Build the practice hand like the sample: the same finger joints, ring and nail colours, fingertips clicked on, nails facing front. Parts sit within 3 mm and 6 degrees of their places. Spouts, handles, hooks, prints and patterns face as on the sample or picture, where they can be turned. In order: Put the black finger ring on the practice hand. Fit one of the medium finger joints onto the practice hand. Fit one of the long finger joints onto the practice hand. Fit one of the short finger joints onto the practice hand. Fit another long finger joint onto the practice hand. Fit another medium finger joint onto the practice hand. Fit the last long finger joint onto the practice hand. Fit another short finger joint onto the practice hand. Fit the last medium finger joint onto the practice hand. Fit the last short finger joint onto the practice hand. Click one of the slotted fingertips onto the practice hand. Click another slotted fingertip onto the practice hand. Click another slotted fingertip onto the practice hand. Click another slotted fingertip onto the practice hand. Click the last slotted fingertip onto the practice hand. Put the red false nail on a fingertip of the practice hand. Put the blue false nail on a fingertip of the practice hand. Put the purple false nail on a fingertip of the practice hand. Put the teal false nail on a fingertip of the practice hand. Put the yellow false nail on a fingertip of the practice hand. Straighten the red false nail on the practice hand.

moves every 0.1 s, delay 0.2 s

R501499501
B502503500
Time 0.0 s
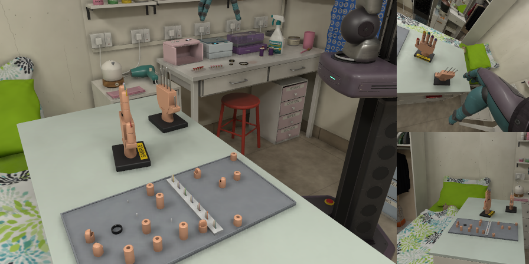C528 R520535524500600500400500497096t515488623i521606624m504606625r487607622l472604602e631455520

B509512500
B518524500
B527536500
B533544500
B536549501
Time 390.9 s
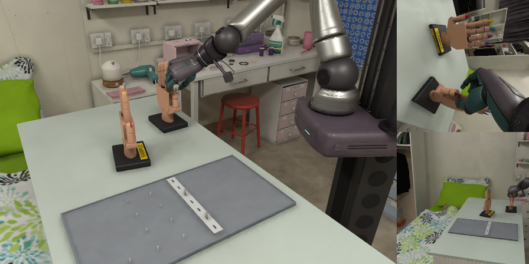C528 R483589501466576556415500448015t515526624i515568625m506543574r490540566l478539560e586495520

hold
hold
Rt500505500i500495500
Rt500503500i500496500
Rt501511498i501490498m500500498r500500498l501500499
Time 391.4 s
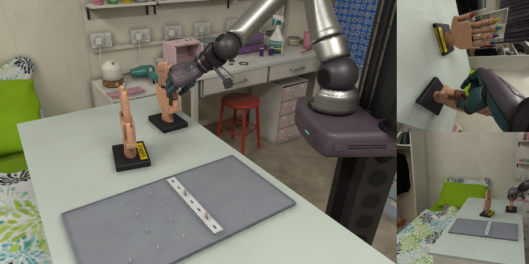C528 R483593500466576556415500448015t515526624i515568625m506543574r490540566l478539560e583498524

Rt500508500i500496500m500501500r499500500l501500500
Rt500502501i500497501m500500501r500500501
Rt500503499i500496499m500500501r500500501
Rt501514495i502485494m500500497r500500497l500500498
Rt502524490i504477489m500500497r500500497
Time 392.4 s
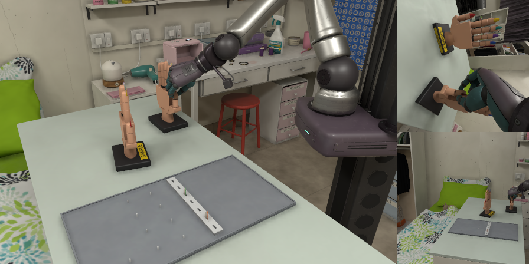C528 R483593501466576556415500448003t514534623i518560625m506544570r490540562l479539556e583498524

R501503501
R501505501i504476489m500500497r500501497l500501498
R501506501
Rt506525490m500500497l500501498
hold
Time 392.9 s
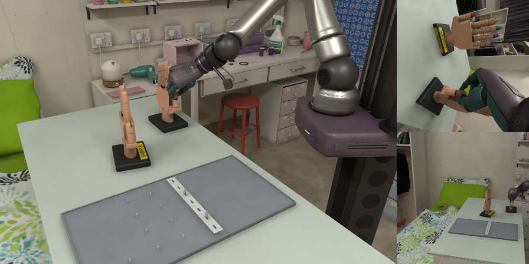C528 R483593500466575556415500448003t513533623i517559625m506544566r490540559l479540553e583499525

Rt508525490m500501498r499501499l500501499
hold
hold
R502505502498502502500t509525490r500502499
R502505502496504504500
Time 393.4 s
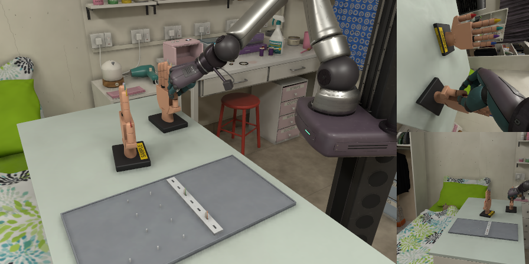C528 R483593500465575556415500448004t512534623i517559625m506545563r490542556l478541551e583499525

R502505502494506506500
R502504503493506507500
R502504503493506508500
R502504502494506508500
R502504502t510525490
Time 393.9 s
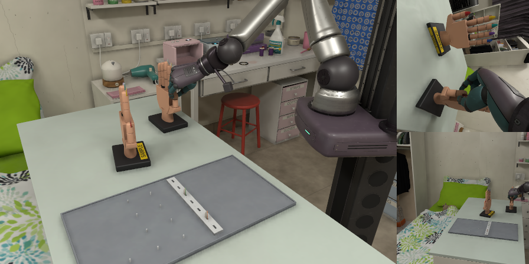C528 R483594500463576554412491453004t513534623i517559625m506545563r490543556l478542551e583502529

R501504502497503503500
hold
hold
hold
R501503501t509519493i502481492
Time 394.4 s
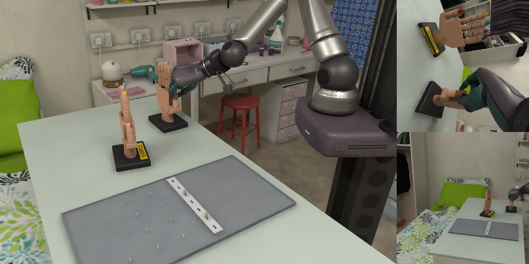C528 R483594501461576552411483458003t513534623i517560625m506545563r490543556l478542551e582506534

Rt503507498i500493498
R501502501t500499500i500501500
R501500501t500497500i500503500
R501498501t501495500i501504500
R501496501t502491501i500508500m500499505r500498504l500499502
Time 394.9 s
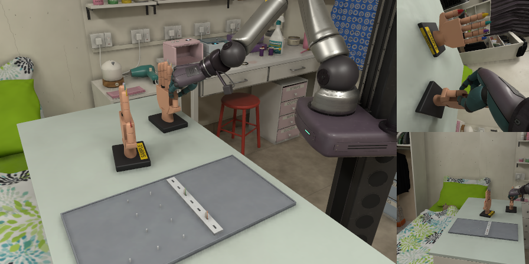C528 R483594501461576552411483458006t512532623i517562625m506545563r490543556l478542551e583506534

Ri499509500m500500506r500499503l501498505
Ri498505500m500500506r500498507l500499504
Rm500500506r500500504
Rt501500500m500499505r500500504l500500502
Rm500500502r500500502
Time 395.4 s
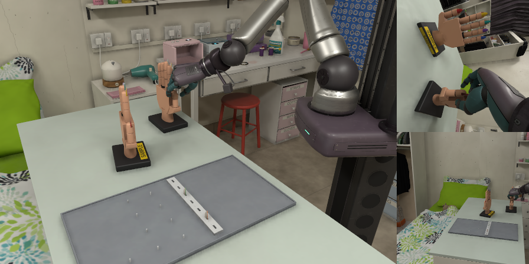C528 R483593501461576552411483458019t514524624i516571625m506544570r490541562l478540556e583505534

Rm500500502r500500502
R501496500r500500502l500500502
R501489500r500500502
R501482500r500499501
R501477500r500499501l501500501
R501476500
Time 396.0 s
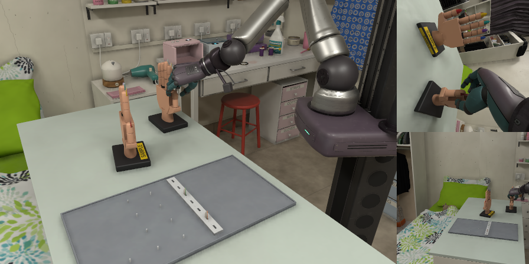C528 R483592501461576552411483458018t515524624i516570625m506544574r490541565l478540558e584505533

R501478500
R501483500l500499501
hold
hold
R500498500
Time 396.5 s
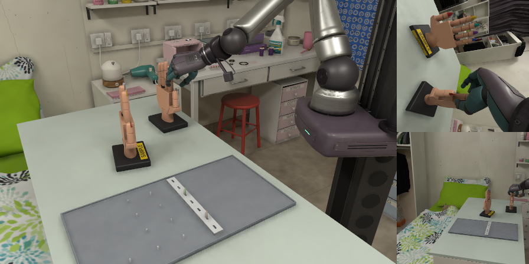C528 R483583501461576552411483458018t515524624i516570625m506544574r490540566l479539560e591498526

hold
hold
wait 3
R503504501499498501500t500504500i500490500
R504508502497496503500
R504513503497496503500t500504500i500496500
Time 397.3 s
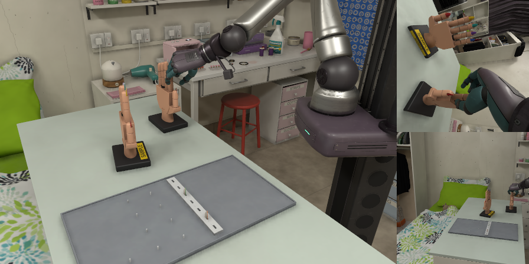C528 R483582501461576552411483458018t515524624i516570625m506544574r490540566l478539560e591497526

R503514502498497502500t500504500i500497500
hold
R501506499t500504500
Rt500501500
Rt501505499i501494499m500500499r500500498l501501498
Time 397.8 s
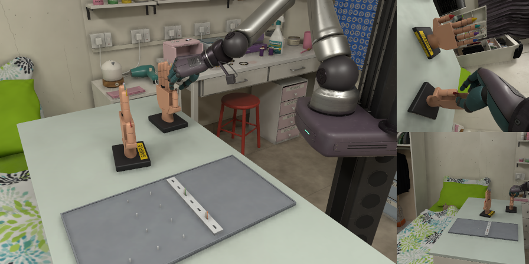C528 R484587501457576548413479455007t515530624i516561625m506544574r490540566l478539560e590503533

Rt500504500i501495500m500500501r499500500l501500500
Ri500496500r500500501
R501499500t499502501i500497501r500500501
Rt499503500i500496500
Rt500504500i501495500
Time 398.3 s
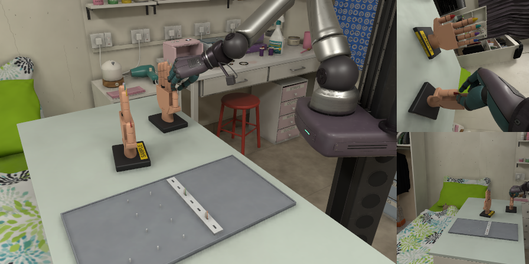C528 R484587501457576548413479455000t515535624i516556626m506544575r490540566l479539560e590503534

Rt500505500
R501501501t500504500i500497500
R501502501500501500500t500501500
R500501500500506500500t501504498i501493498m500500499r500500499l500500499
R500499499500512500500t502509496i502490496m500500497r500500497l500500497
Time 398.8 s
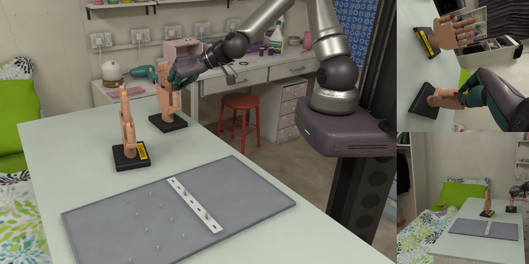C528 R484587501457576548413479455000t515539625i517552626m506544575r490540566l479539560e590504534

R499499499500517500500l501500497
R500499499500517500500t501510497m500500497r500500497
R501499499500507500500m500500497r500500497l501501497
R502499500500495500500i501490497m500500497
R503499501500486500500m500500497r500500497
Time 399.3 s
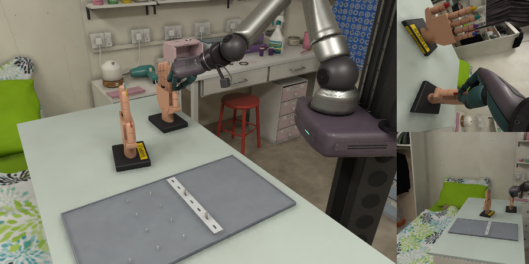C528 R484587501466577554407479470000t515539624i517551625m506544571r490540563l479539557e585502530

R503499502500483500500t501507498i501493498l500500499
R502499501500487500500t501502499i501497499m500500501r500500501l500499500
Rt500499500i500501500l500500501
Rt500497500i500504500
Rt500496500i500506500
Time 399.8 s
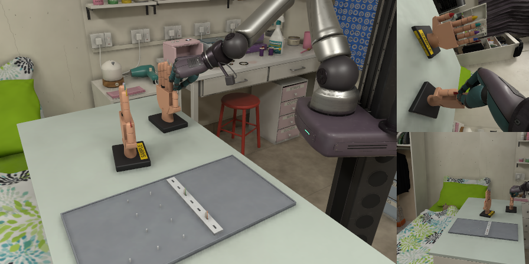C528 R484587502458577548413480456000t515537624i517550625m506544569r490540561l479539555e590503533

Rt500494500i499513500m500500502r500500502l500500502
Ri498511499m500500503
Rt500499500i499507500m500500504r500500502
Ri499501500m500500502r500500502l500500502
Rm500500501r500500502
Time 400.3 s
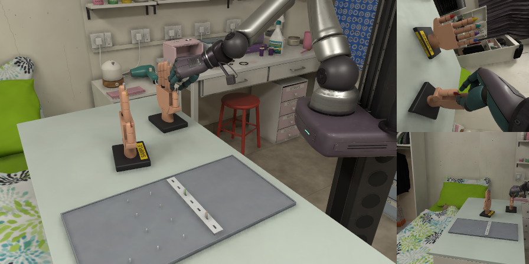C528 R484587501457577548413480455007t515531624i516562625m506544573r490540564l479539557e590503533

Rm500500501l500500502
Rr500500501
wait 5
R502500501
Rt500505500i500496500
hold
R501499501t500505500i501496500
Rt500505500i501496500
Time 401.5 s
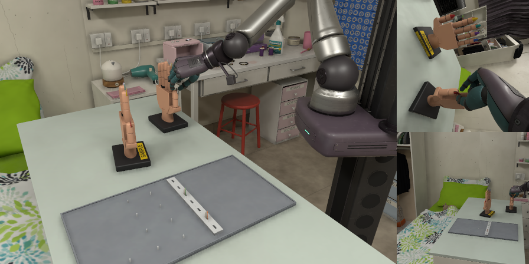C528 R484587502457577548413480455000t515536624i516559625m506544574r490540566l478539559e591503534

Rt500505500i501496500
Rt499500500i500496500
Rt500499500i500496500
R500501499t500505498i500498499
R499502499t501510497i501494497m500500498r500501498l501500498
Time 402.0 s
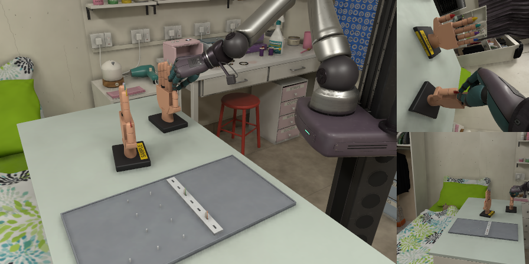C528 R484587502457577548413480455000t515539625i516554626m506544574r490540566l478539559e591503534

R499501499t501512496i501493496m500500497r500500497
R500499499t501508498i501494498m500500498r500500498
Rt500501500i500498500m500500501r500499501l500500501
Rt500497500i500501500m500500502r500500502
Rt500495500i499503500m500500502
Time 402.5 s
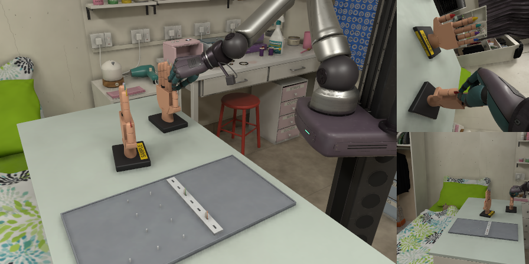C528 R484587502457577548413480455000t515541624i516554625m507544572r490540564l479539558e590503534

Rt500494500i499505500
Rt500494500i499506500
Rr500500501l500500501
hold
Rt501499500
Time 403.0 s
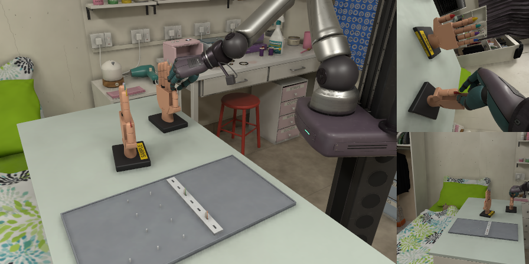C528 R484587502457577548413480455002t514534624i516559625m507544574r490540565l479539559e590503534

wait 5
R501488500t500488500i500513500
R501476501t500487500i500514500
R501456503500499500500t500488500e533465456
R502445505e541456434
R502448506500498500500t500498500e538461434
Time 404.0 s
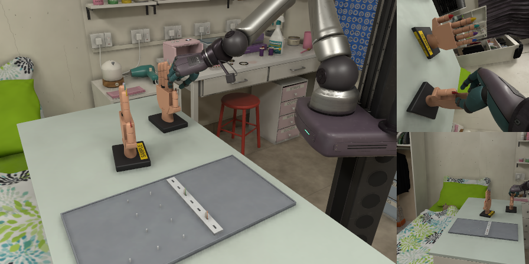C528 R484583502457577548413480455020t515523624i516572625m507544574r490540566l479539560e595498528

R503461505499498500500e528472442
R502474506499497499500e517479445
R501480507e507479423
R500480508499498500500e500481408
R501478507499498500500
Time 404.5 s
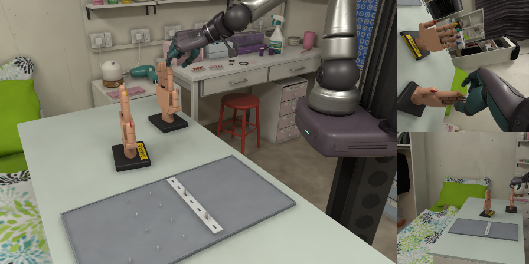C528 R484567504457577546414480453025t515519624i516574625m507544574r490540566l479539560e606486502

R502476506499498500500
R504474514499496499500
R507468528498492497500
R509469541497489495500
R512478548496487494500
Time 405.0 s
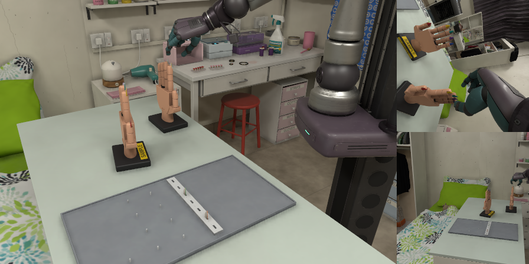C528 R484559507455578544416480450025t515519624i516574625m507544574r490540566l479539560e605482478

R511493545496488494500
R509505534497491496500e500503544
R505509520499494497500
R503507509
hold
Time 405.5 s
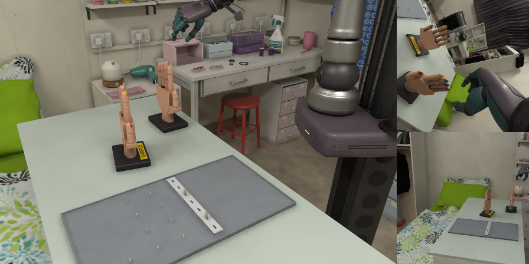C528 R488551523455583533423483439025t515519624i516574625m507544574r490540566l479539560e606483489

R501501501
hold
hold
hold
hold
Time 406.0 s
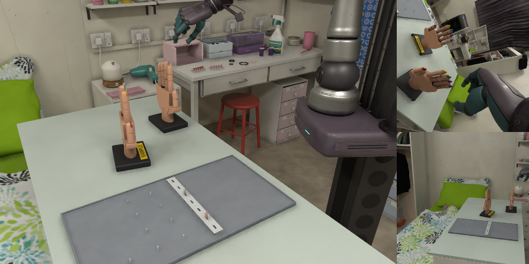C528 R489553525455583532424484437025t515519624i516574625m507544574r490540566l479539560e605483492

hold
hold
hold
hold
hold
